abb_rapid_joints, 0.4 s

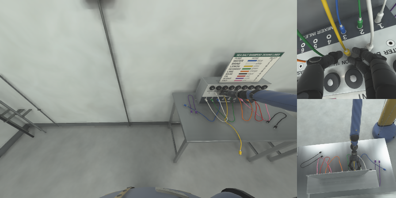R joints 82 67 -117 64 -7 4 30, 959 -847 1038, 78 -5 -63, 26 93 25, 18, tips 0 -22 176, 15 25 178, -15 13 176. Torso joints 926. Base. Camera 140 -13 1747, 73 -1 -68, -1 -100 -1
MoveAbsJ [82.5,67.3,-116.5,63.9,-6.7,3.6,29.6], vmax, fine, tool0;
g_MoveTo 18.5;
Set_thumb [0.0,-22.2,176.1];
Set_index [15.2,24.9,178.2];
Set_middle [-15.2,12.7,175.9];
Set_torso [925.8];
Set_base [0.0,0.0,0.0];

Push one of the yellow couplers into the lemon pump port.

MoveAbsJ [81.6,68.1,-116.3,65.0,-4.7,3.5,29.0], vmax, fine, tool0;
g_MoveTo 21.8;
Set_thumb [0.0,-23.6,176.1];
Set_index [15.2,21.9,178.2];
Set_middle [-15.2,20.7,177.9];
Set_base [-0.1,0.0,0.0];
